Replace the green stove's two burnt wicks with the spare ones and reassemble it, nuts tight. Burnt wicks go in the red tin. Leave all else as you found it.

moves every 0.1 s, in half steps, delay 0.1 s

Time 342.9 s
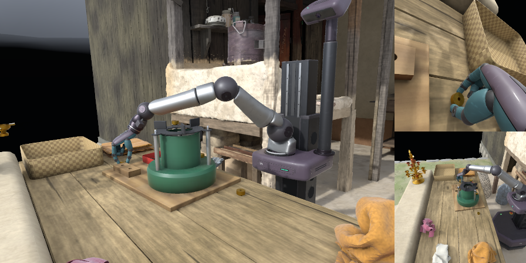C511 R420580528500600500402500482011t515528624i516564625m507544571r490540563l479539557e529508521

Rt501511497m500500497r500500497
Ri501489497m500500497r500500497l500501498
Rm500500497r500501497l500500498
hold
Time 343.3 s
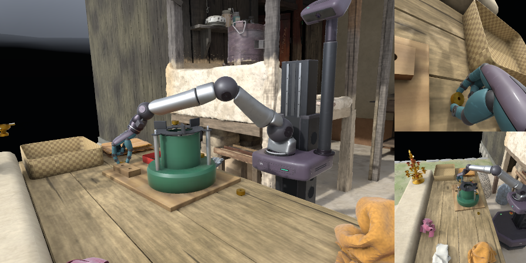C511 R420580528500600500402500482011t515528624i515564625m507544567r490540559l479539554e529507521

Rm500500497r500501498l500501498
hold
R498500499m500500497r500501498
R498484499
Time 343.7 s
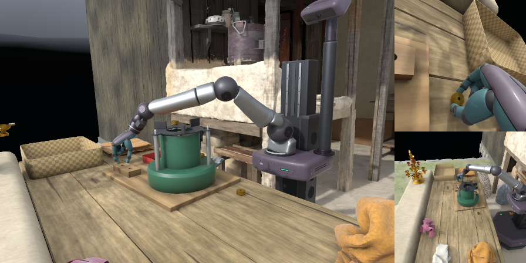C511 R420579528500600500402500482011t515528624i515564625m507544564r490541557l479540552e529507521

R503462495m500501498r499501499l500501499
R513436477500494500500
R525420456500488500500
R536412437500480500500
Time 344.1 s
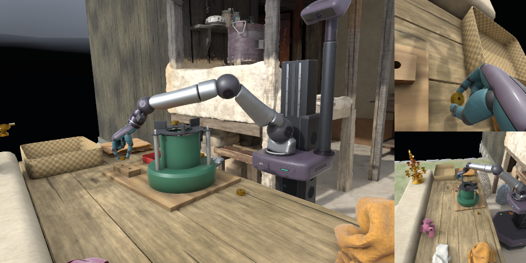C511 R422570525500600500402500479011t515529624i515564625m507545562r490542556l478541551e533503521

R544414430501478498500
R547416423501476498500e556456484
R551418420501476498500e556460484
R551422415500474500500e555462486
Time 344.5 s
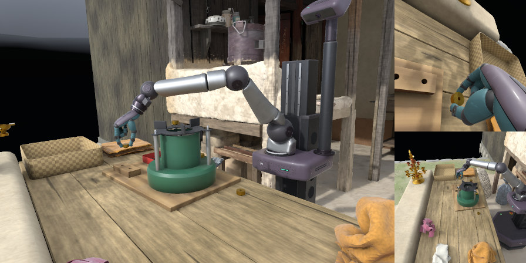C511 R431554511500600500406500466011t515529624i515564625m507545562r490542556l478541551e542496519

R552424416498474499500e553464491
R553426415498474499500
R554428413498472499500
R555430411500472500500
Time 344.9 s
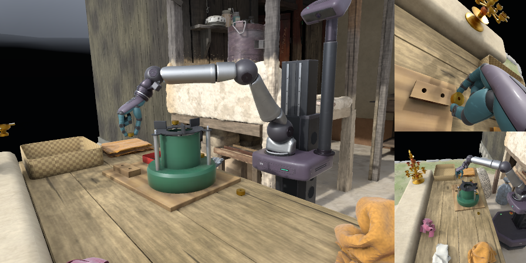C511 R441540496500600500413500451011t515529624i515564625m507545562r490542556l478541551e550491517

R555434411501472498500
R557436407501472498500
R557440407501472498500
R558444404500470500500
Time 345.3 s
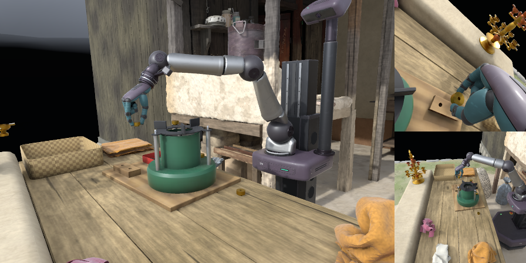C511 R451528480500600500423500437011t515529624i515564625m507545562r490542556l478541551e554488517

R558448404498470499500e523496484
R562456401498470499500
R562468401500470500500
R558494404500472500500
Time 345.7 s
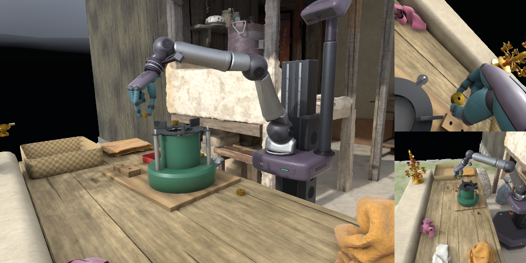C511 R462520462500600500436500423011t515529624i515564625m507545562r490542556l478541551e557488514

R551520415500474500500
R534544441499482497500
R518552466
R506540487498496499500
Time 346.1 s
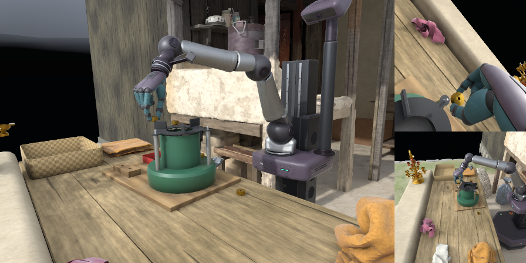C511 R469525450500600500445500416011t515529624i515564625m507545562r490542556l478541551e559488511

R500520496500498500500t500510498r500501499l500501500
hold
hold
hold
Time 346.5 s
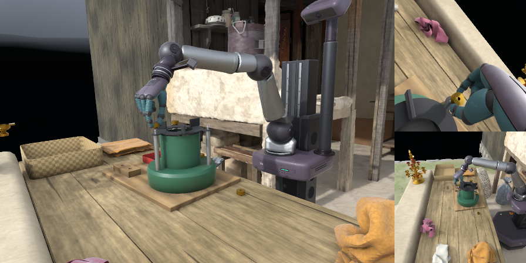C511 R470527450500600500446500416011t515528624i515564625m507545562r490543556l478542551e560488511

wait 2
R496504500
hold
R496506500
R496510500
R496514500
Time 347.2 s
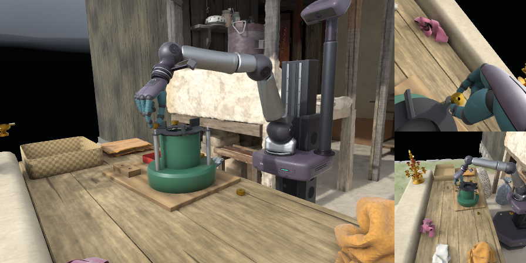C511 R470528450500600500446500416011t515528624i515564625m507545562r490543556l478542551e560488511

R496516500
R496516500
R496516500
R497516501
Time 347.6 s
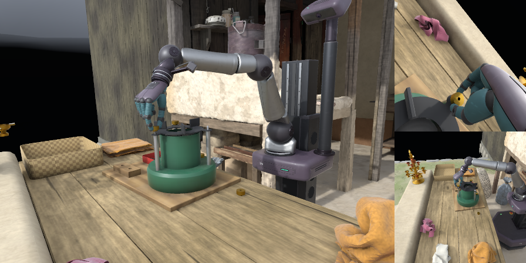C511 R470530450500600500446500416011t515528624i515564625m507545562r490543556l478542551e560488511

hold
Rt499508498i501493498
R496502500t499509498i501492498
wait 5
Rt500505499i501495499
R496502500t500501500i500499500
Rt500498500i500502500
hold
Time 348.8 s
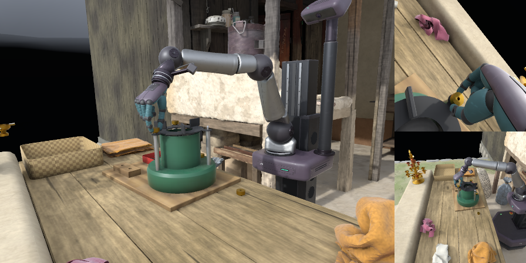C511 R470531450500600500446500416014t515527625i515565626m507545562r490543556l478542551e560488511

hold
R496502503
R497502512
R494504522
R493504534
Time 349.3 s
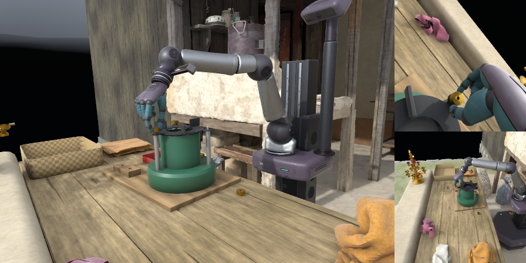C511 R470531451500600500446500416016t515526624i515568626m507545562r490543556l478542551e560488512

R489504537
R477504502i501494499
R467504462i501492499
R482506454i501493499
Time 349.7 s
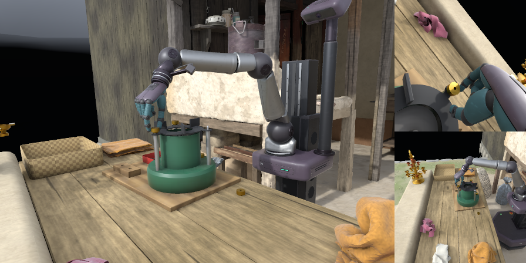C511 R467531454500600500446500416015t515526624i515568625m507545562r490543556l478542551e558489512

R506504474i500499500m500499504r500499502l500499501
R525500490i500502500m500499506r500497503l501498505
R529502485t502502500m500499506r500497503
R523502469m500500502r500499502
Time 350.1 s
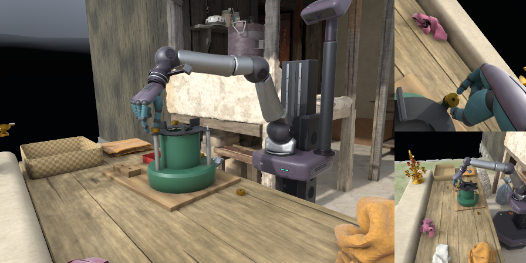C511 R468531450500600500446500416016t512524624i515566625m507544567r490541558l478540554e559489511

R517504464t504504500m500500501r500500502
R521504499t505506499
R527504537t503508499
R514500546m500500501r500501501
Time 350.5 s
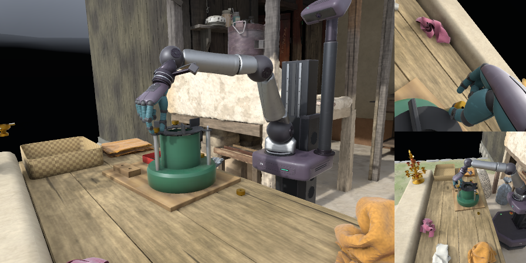C511 R472531446500600500446500416014t516526624i515567625m507544568r490540560l478540556e563487511

R489502528t499500500m499500502r500500502l500500501
R470504512m499499503l500500502
R463504518i499499500m500500502r500500502
R469504534t499499500m500500502r500500502
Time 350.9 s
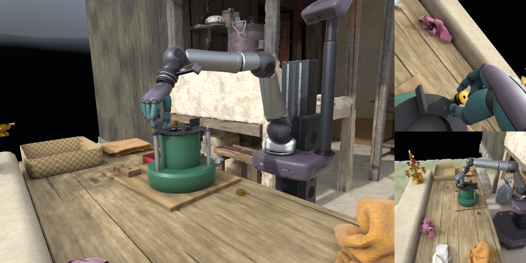C511 R472531451500600500447500415014t516527624i516569626m506543571r490540562l478540557e562486513

R476504537i499496499r500500502l501499501e502496505
R472504502i500492499e486514487
R465504462i501491499
R480504453i501493499
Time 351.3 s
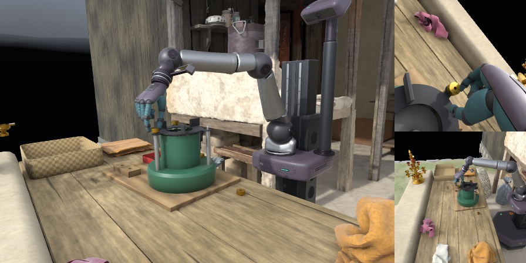C511 R467531454500600500446500416014t515527624i515568625m506543572r490540564l479539559e558489512

R504504473i500499500m500500501
R525500489i500502500m500500502r500500501
R529502485
R523502469t504502500
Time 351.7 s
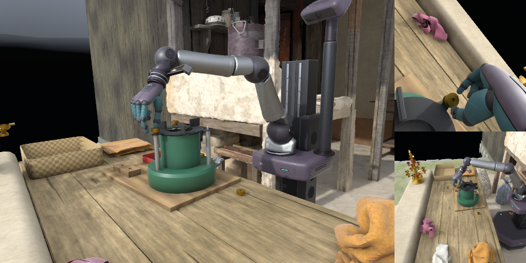C511 R468531450500600500446500416015t512524624i515567625m506543573r490540565l479539559e559489510

R517502464
R521504497t505506499
R529504538t504508499
R514502546t501505499
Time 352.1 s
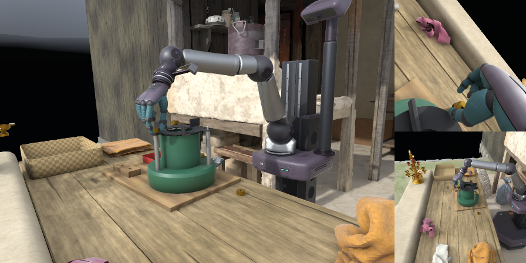C511 R472531446500600500446500416015t516525624i515567625m506543574r490540565l479539559e563487511

R489502528t499500500l500500501
R471504511
R463504518
R469504534t499499500i499498500
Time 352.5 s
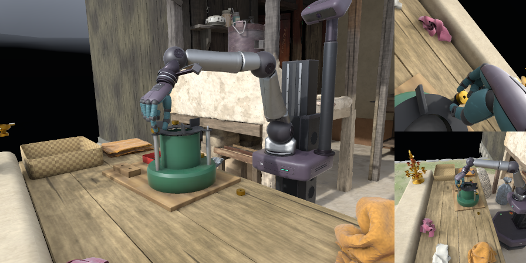C511 R472531451500600500447500415014t516527624i516569626m506543574r490540565l479539560e562486512

R475504539
R470504503i499492499
R465502462i500490499
R480504453i501492499e481528469
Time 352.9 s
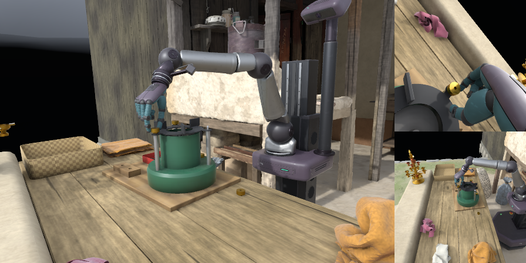C511 R467531454500600500446500416014t515526624i514568626m506543574r490540565l479539560e557489512

R506504474i500499500e512504484
R523502489i500502500e534486494
R529502485i500503500
R523504469t504502500
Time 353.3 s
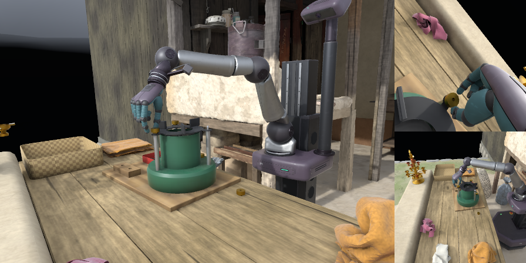C511 R468531450500600500446500416015t512524624i515566625m506543574r490540565l479539560e559489510

R517502464
R521504499t505506500
R529502538t503508499
R513500548t501505500
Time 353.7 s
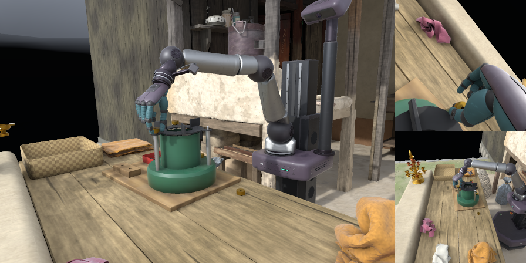C511 R472532446500600500446500416014t516526625i515567625m506543574r490540566l479539560e563487511

R489502528t499500500
R468506512r500500501
R461504517t498498500
R469504534t499499500
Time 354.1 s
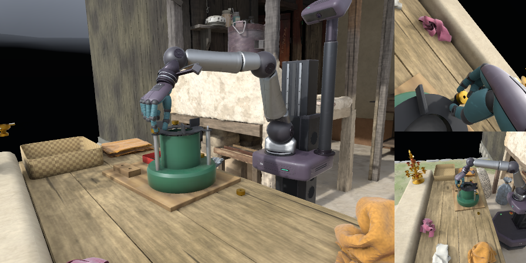C511 R472531451500600500447500415014t516527624i516570626m506543574r490540566l479539560e562487512

R478504538i499495499
R472504502
R466502460i500491499
R481504451i501493499
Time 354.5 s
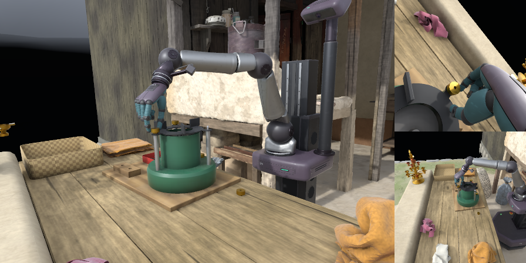C511 R467531454500600500446500416014t515526624i515568625m506543574r490540566l479539560e558489512

R504504473i500499500
R523502489i500502500
R529502485
R523504469t504502500
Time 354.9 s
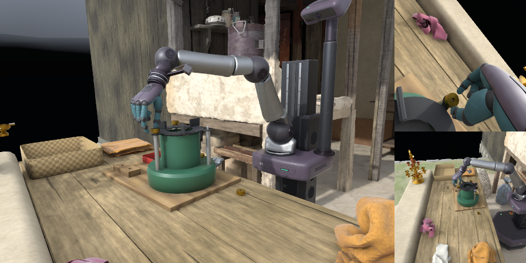C511 R468531449500600500446500416016t512524625i515566625m506543574r490540566l479539560e559489511

R516502466
R521504499t505507499e535484501
R528502540t503509499e552464522
R514502546
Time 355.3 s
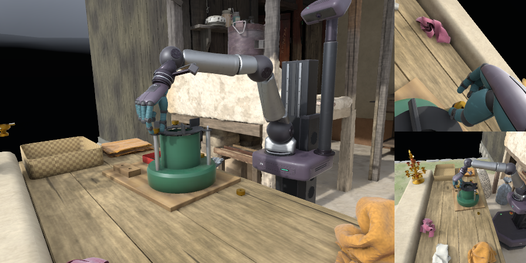C511 R472532446500600500446500416014t516526624i515567625m506543574r490540566l479539560e563487511

R489502528t499500500
R470504512t498498500
R461504517
R469504534i499498500
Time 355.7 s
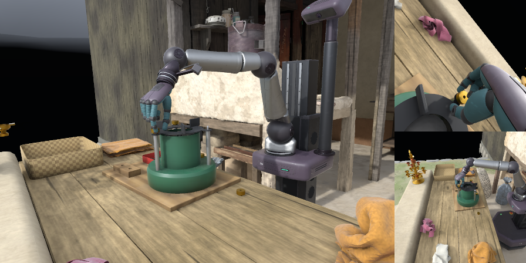C511 R472531451500600500447500415014t515527624i516570625m506543574r490540566l479539560e562487512

R478504543t500499500i500495500
R490504535i500492499
Ri501490499
Ri501491498
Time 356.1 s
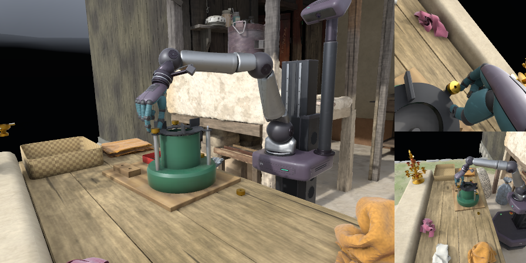C511 R469532457500600500446500416015t515526624i514570626m506543574r490540566l479539560e561486514

Ri501494499
Ri500497499
R494502493i500499500
R480502467
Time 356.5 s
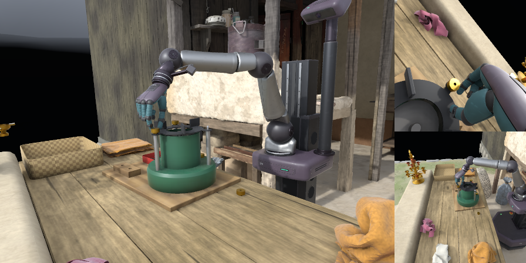C511 R469532457500600500446500416012t515526624i515563625m506543574r490540566l479539560e561486514

R468502441i500501500
R481504447i500504501
R505504471i500504501
R523500489
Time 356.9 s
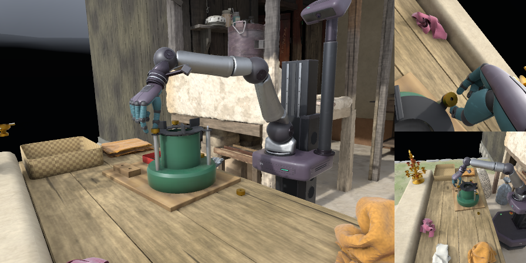C511 R466532450500600501446501416015t513524624i516565625m506543574r490540566l479539560e557490510

R529502485i499502500
R523502471t504503500
R516502466t505504500
R521504499t505506499
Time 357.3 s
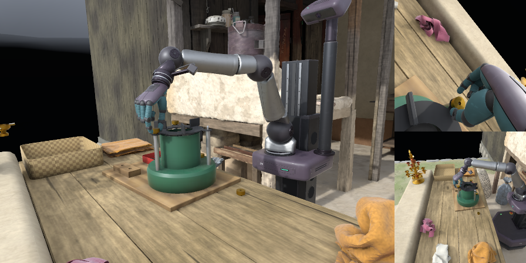C511 R471531446500600500446500416019t514521625i515567625m506543574r490540566l479539560e560489509

R527504537t503508499
R514502546t500504499
R489502528t498500500
R470504512t498498500e488510492
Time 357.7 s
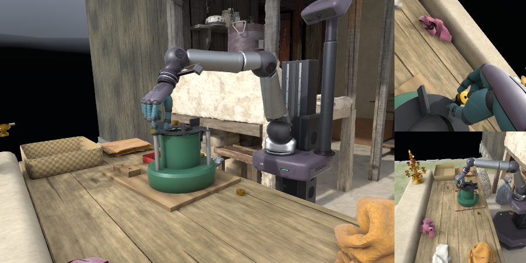C511 R474531451500600500446500416013t516528624i515569626m506543574r490540566l479539560e564485513

R461504517
R467504533
R475504539i500495499
R471502504
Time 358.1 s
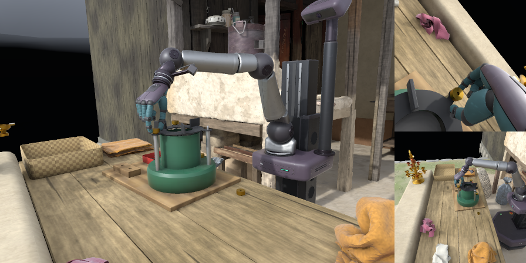C511 R469532455500600500446500416017t515526624i514574626m506543574r490540566l479539560e561487513

R465502462i501490499
R480504453
R504506473i500499500
R523502489i500502500
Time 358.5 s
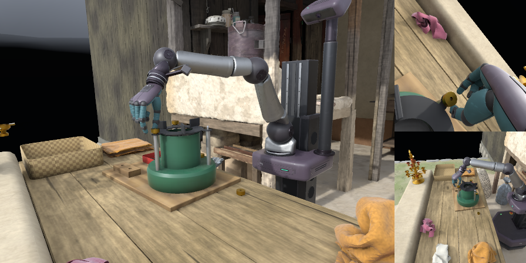C511 R466532450500600501446500416014t513525624i515565625m506543574r490540566l479539560e557491510

R529502485
R523502469t504502500
R517502464t505504500
R521504499t505506500
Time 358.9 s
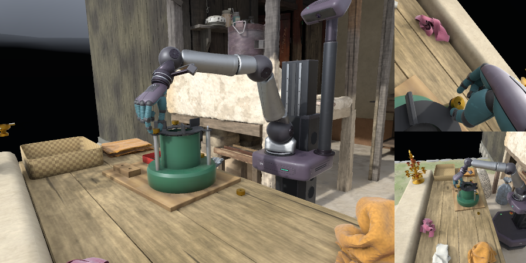C511 R471532446500600500446500416019t514521625i515567625m506543574r490540566l479539560e560489509

R529504538t503508499
R513500548
R489500528t499500500
R471504511
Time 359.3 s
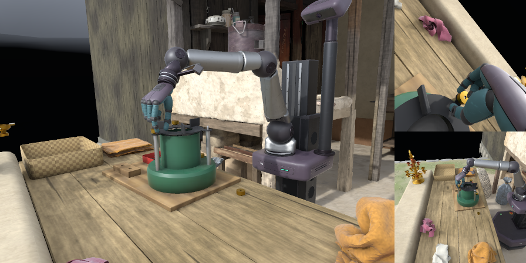C511 R474531451500600500446500416013t517528624i516568625m506543574r490540566l479539560e564485513

R461504517t498498500
R467504533e493502501
R476504537
R472504502i500493499
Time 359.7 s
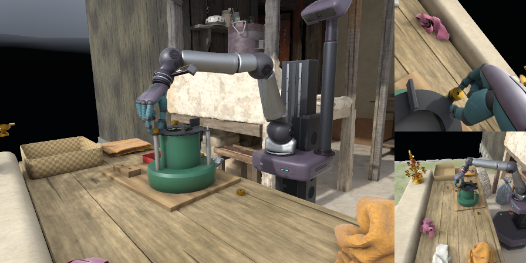C511 R469532455500600500446500416017t515526624i515574626m506543574r490540566l479539560e561487513

R467504462i500491499
R479504455i500492499
R504504473i500499500
R523500489i500502500
